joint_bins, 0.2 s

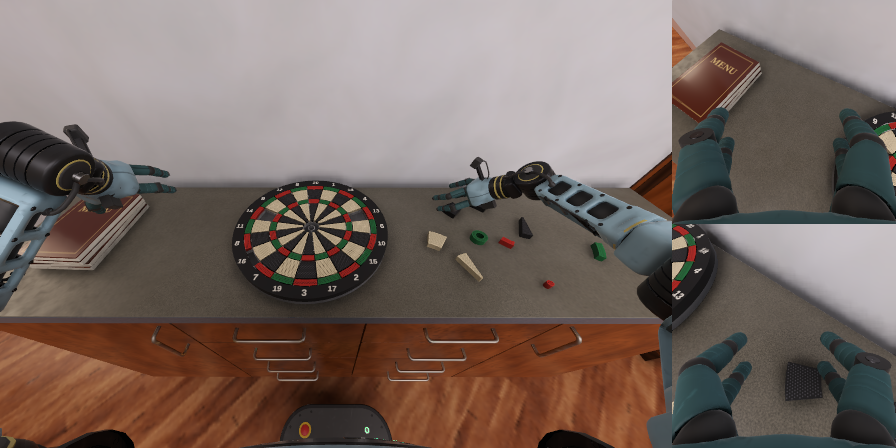R joints 81 55 -93 58 -49 44 -147, 672 -349 65, 56 48 -68, 65 -76 -1, 76, tips 19 -46 131, 19 46 131, -19 47 131, -19 -46 131. L joints 24 62 0 122 -140 99 -41, 510 434 218, 61 35 -71, 50 -87 0, 112, tips 19 66 131, 19 -66 131, -19 -66 131, -19 66 131. Torso joints 742. Base. Head 0 47. Camera 133 0 521, 68 0 -73, 0 -100 0

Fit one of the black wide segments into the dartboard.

123 126 131 119 131 126 125 174 128 128 128 128 128 128 128 128 128 128 128 128 128 128 128 128 128 128 128 255 128 128 128 128 128 128 128 128 128 128 128 128 128 128 128 128 128 128
